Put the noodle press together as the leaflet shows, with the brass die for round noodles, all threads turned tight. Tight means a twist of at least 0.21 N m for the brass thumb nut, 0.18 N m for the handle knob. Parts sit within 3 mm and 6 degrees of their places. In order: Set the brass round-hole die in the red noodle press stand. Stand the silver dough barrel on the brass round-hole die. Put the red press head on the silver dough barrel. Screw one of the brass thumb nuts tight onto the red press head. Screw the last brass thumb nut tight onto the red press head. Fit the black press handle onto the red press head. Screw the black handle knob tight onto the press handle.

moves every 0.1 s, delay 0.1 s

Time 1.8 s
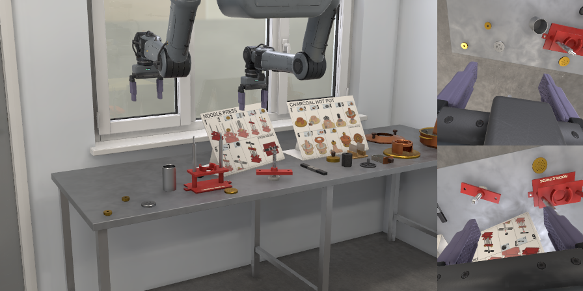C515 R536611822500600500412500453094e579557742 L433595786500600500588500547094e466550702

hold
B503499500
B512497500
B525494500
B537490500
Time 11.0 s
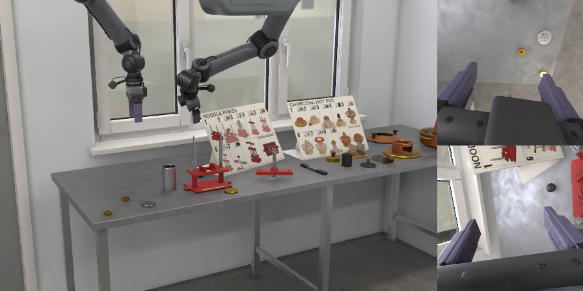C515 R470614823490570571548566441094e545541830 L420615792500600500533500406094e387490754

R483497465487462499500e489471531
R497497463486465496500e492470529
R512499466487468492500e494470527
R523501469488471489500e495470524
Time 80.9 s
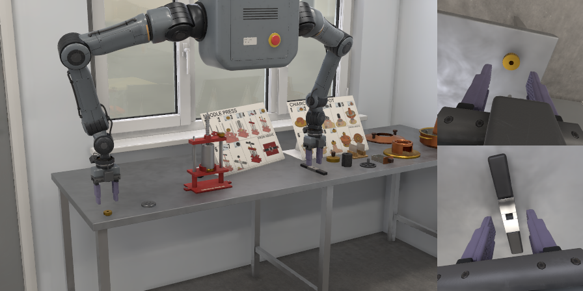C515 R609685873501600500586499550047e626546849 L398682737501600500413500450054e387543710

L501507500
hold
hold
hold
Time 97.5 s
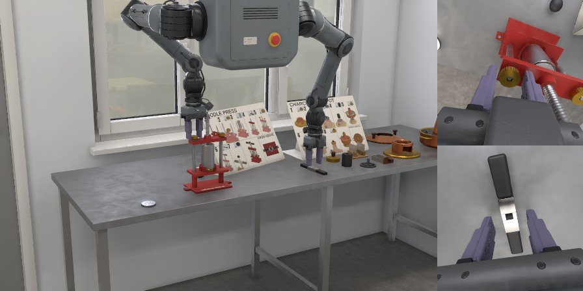C515 R609685873501600500586499550047e626546848 L476638809500600501581500558037e424516801

hold
hold
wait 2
L500500500500475500500
L500500500500450500500
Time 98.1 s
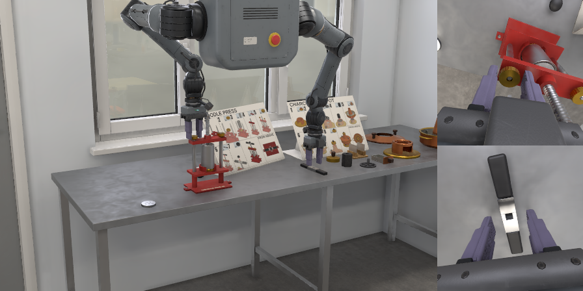C515 R609685873501600500586499550047e626546848 L476638809500600501572500569037e423517801

L499500500500442500500
L499500500500441500500
L500500500500441500500
L500500500500441500500
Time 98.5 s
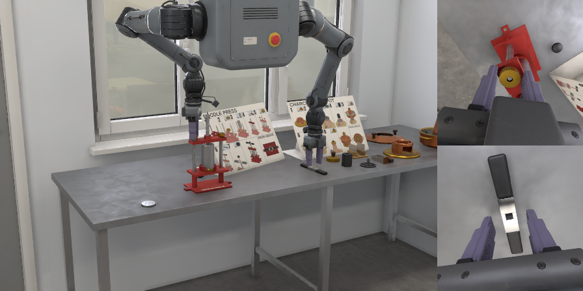C515 R609685873501600500586499550047e626546848 L476638809499600500491500600037e418525797

L500501500501441500500
L499501500501441500500e493514493
L500500500500441499500
L500499501500441499500
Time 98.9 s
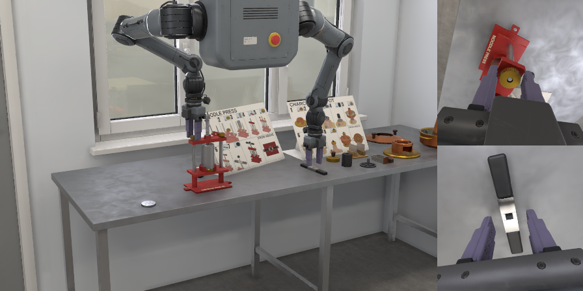C515 R610685873501600500586499550047e626546848 L476638809500600500417500556037e414531794

L500500499500441500500
L500501499500441500500e497514494
L501501500501441500500
L500500500501441500500
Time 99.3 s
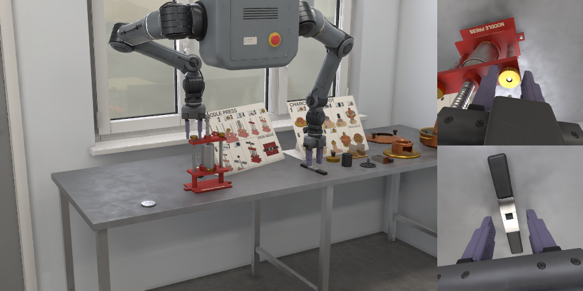C515 R609685873501600500586499550047e626546848 L476638809500600500405500470037e412538791

L500500500500441500500e498508496
L500500500500440500500e501500501
L500500500500441500500e500501500
L500500500500441499500e500497501
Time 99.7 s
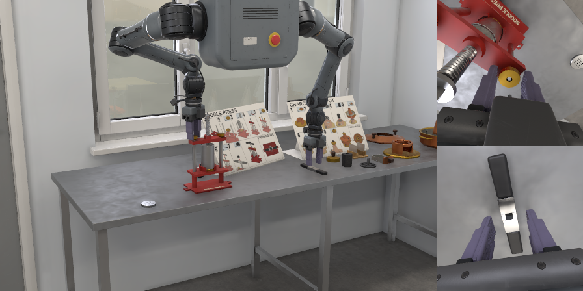C515 R609685873501600500586499550047e626546848 L476638809499600500464500407037e412540790

Re498498502 L500500500500441499500e500498500
L500499501500441500500e500502499
L500500500500441500500e501500501
L500501499500441500500e500501500
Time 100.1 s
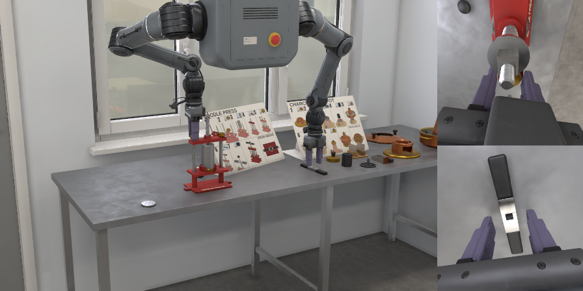C515 R609685873501600500586499550047e626546848 L476638809500600500550500414037e412540790

L500500500500441500500e500498501
L500500500501444500480e500500500
L500500500501463500500
L501500500500483499500
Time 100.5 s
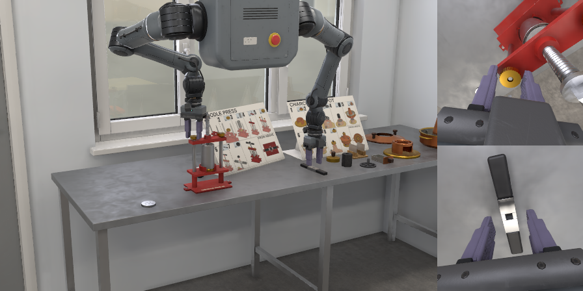C515 R609685873501600500586499550047e626546848 L476638809499600501596501472037e412540790

L500500500500494500500
L500500500500498500500
hold
hold
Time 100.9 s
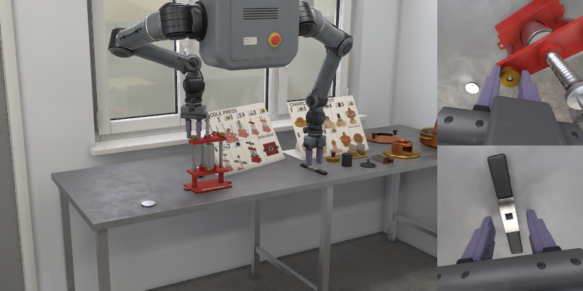C515 R609685873501600500586499550047e626546848 L476638809500600501597500477029e411541789

hold
hold
L500500500500525500500e502492504
L500500500500550500500
L500500500500559501500
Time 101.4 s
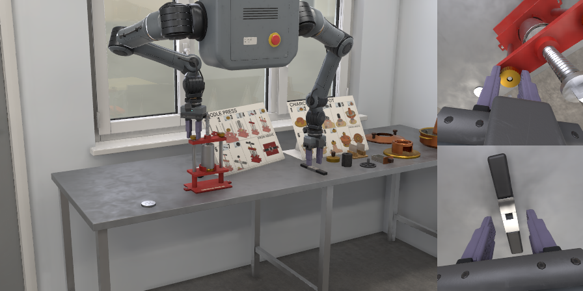C515 R609685873501600500586499550047e626546848 L476638809500600501583500444029e412538790

L500500500500559501500e505486508
L500500500500559501500
L500500500500559501500
L500500500500559501500e508484509
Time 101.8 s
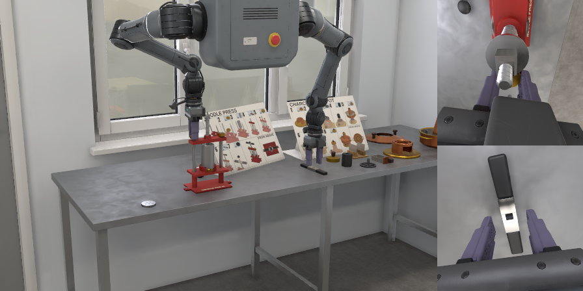C515 R609685873501600500586499550047e626546848 L476638809500600501508501400029e414533793

L500500500500559501500
L500500500500560501500
L500500500499560500500e509483508
L500500499499559501500
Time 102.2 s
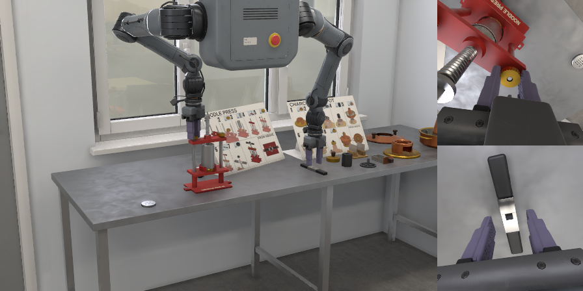C515 R609685873501600500586499550047e626546848 L476638809500600500427500432029e417525797

L500500499500559501500
L500500499500559501500e505494503
L500500499500559501500
L500500499499559501500e501500501
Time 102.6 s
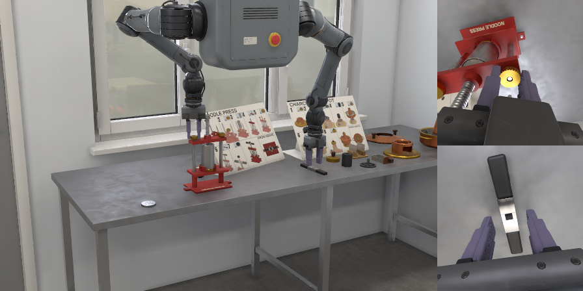C515 R609685873501600500586499550047e626546848 L476638809500600501401500514029e420521799

L500499499499560501500
L500499499500559501500e499500500
L500500499500559501500
L499500499500559501500e499500500
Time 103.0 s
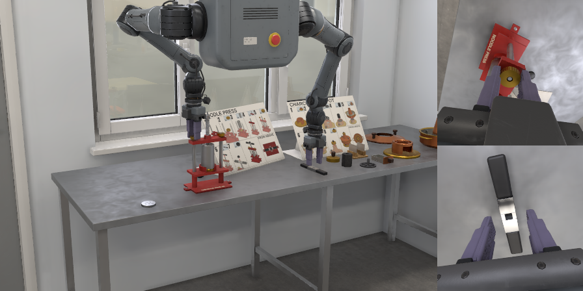C515 R609685873501600500586499550047e626546848 L476638809500600500449500586029e420521799

L499500499500559501500e498502499
L499500500500559501500e498502499
L499499500500560501500
L499499500500559501500
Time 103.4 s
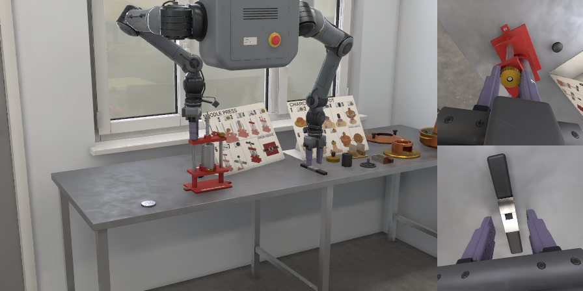C515 R610685873501600500586499550047e626546848 L476638809500600501536499593029e420520799

L499499500500556501510
L499499500500538501508
L499499500499517501500
L500499500499505500500
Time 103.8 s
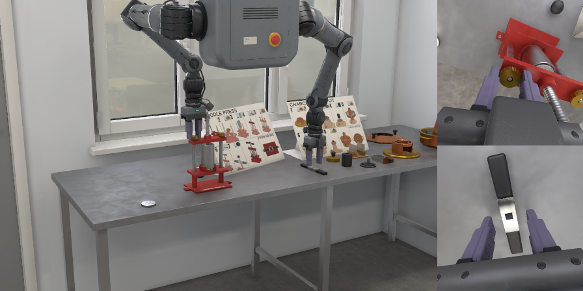C515 R609685873501600500586499550047e626546848 L476638809500600500581500559039e424516801

L501500500500501500500
hold
hold
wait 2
L500500500500475500500
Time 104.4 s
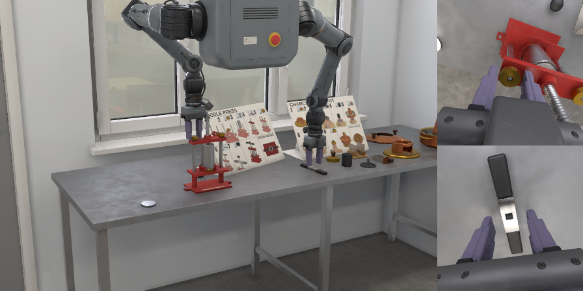C515 R609685873501600500586499550047e626546848 L476638809500600500581500558037e424516802

L500500500500450500500
L499501500500442499500
L500501500501441499500
L500500501500441500500
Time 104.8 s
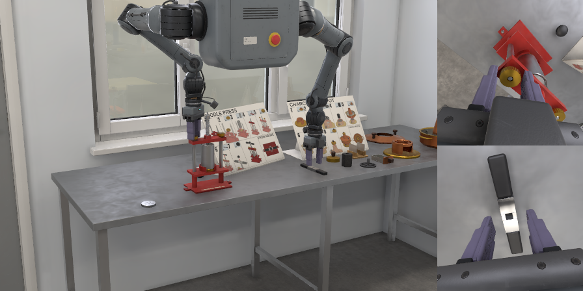C515 R609685873501600500586499550047e626546848 L476638809500600500525500597037e418523798

L500500500500441500500
L499500500500441500500e493515493
L499500500500441500500
L500500501501441500500
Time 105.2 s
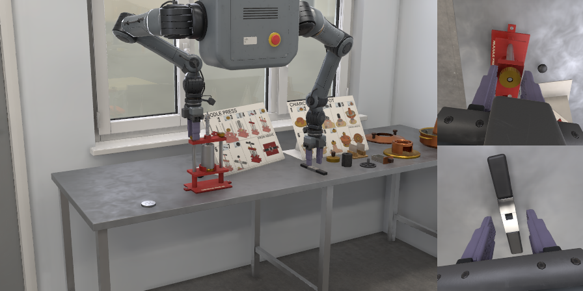C515 R609685873501600500586499550047e626546848 L476638809500600500440500580037e415530795

L501500500501441500500
L501500499500441500500e496511495
L500500500500441499500
L499500501500441500500
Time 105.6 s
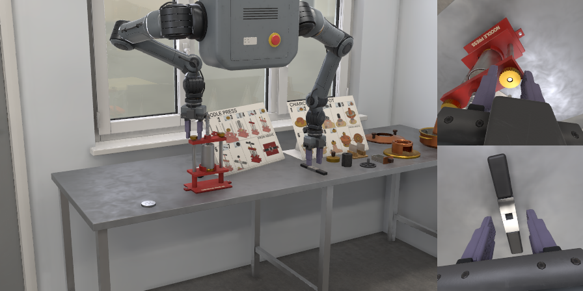C515 R610685873501600500586499550047e626546848 L476638809500600500400500503037e413536792

L500501500500441500500
L501500500501441500500e498511495
L500500500501440500500e500500500
L500500500500441500500
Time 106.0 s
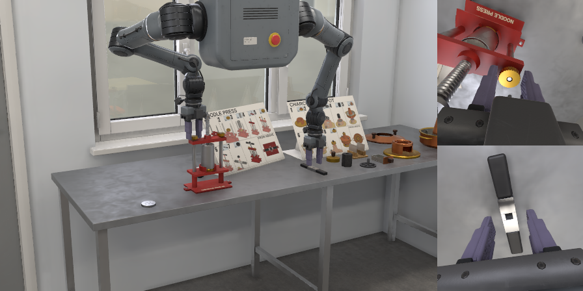C515 R610685873501600500586499550047e626546848 L476638809500600501435500424037e412540790

L500500500500441499500e500500500
L500501499500441499500e500497501
L500500500500441500500e499500500
L501500500500441500500e500499501
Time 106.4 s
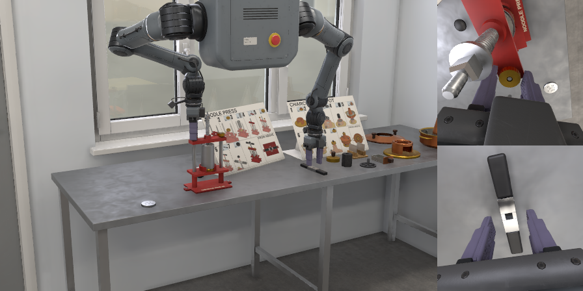C515 R609685873501600500586499550047e626546848 L476639809500600500519501402037e412540790

L500500500500441500500
L500500500500441500500e500498501
L500500500500444499481e500497501
L500499501501463500500
